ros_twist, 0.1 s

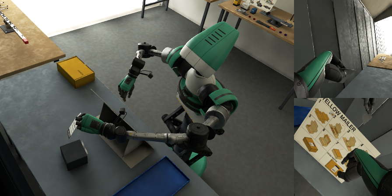R 430 -137 989, 0 1 -100, 85 53 1, 14, tips 15 26 125, 15 67 126, 7 43 75, -10 40 66, -21 39 60. L 746 68 1143, 36 -74 -56, -73 15 -67, 0, tips 15 -37 123, 17 -48 125, 6 -45 65, -10 -42 58, -22 -41 52. Base. Camera 867 846 2059, -36 -62 -70, -91 39 12

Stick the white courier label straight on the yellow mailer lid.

right_twist: {linear: {x: 0.000, y: 0.000, z: 0.000}, angular: {x: 0.00, y: 0.00, z: 0.00}}
right_gripper: {position: 0.014}
right_thumb: {thumb_x: 0.000, thumb_y: 0.000, thumb_z: 0.000}
right_index: {index_x: 0.000, index_y: 0.000, index_z: 0.000}
right_middle: {middle_x: 0.000, middle_y: 0.000, middle_z: 0.000}
right_ring: {ring_x: 0.000, ring_y: 0.000, ring_z: 0.000}
right_little: {little_x: 0.000, little_y: 0.000, little_z: 0.000}
left_twist: {linear: {x: 0.000, y: 0.000, z: 0.000}, angular: {x: 0.00, y: 0.00, z: 0.00}}
left_gripper: {position: 0.000}
left_thumb: {thumb_x: 0.000, thumb_y: 0.000, thumb_z: 0.000}
left_index: {index_x: 0.000, index_y: 0.000, index_z: 0.000}
left_middle: {middle_x: 0.000, middle_y: 0.000, middle_z: 0.000}
left_ring: {ring_x: 0.000, ring_y: 0.000, ring_z: 0.000}
left_little: {little_x: 0.000, little_y: 0.000, little_z: 0.000}
cmd_vel: {linear: {x: -0.006, y: -0.128}, angular: {z: 0.07}}
